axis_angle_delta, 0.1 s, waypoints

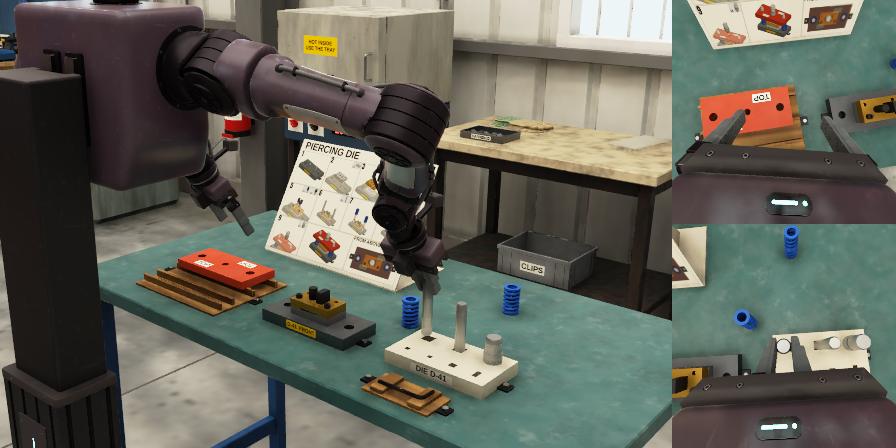R 456 -341 134, 52 0 -85, -1 -100 0, 19. L 413 134 170, 49 -12 -86, -25 -97 0, 110. Base. Camera -762 -1142 724, 73 61 -31, 64 -76 0

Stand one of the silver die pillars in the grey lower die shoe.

right position: -1.6 6.1 4.4; rotation: 0.01 -0.02 1.00 5.7; gripper: 0.0
left position: 0.0 0.1 0.0; rotation: -0.96 -0.26 0.08 0.1
base: 0.0 0.1 0.0
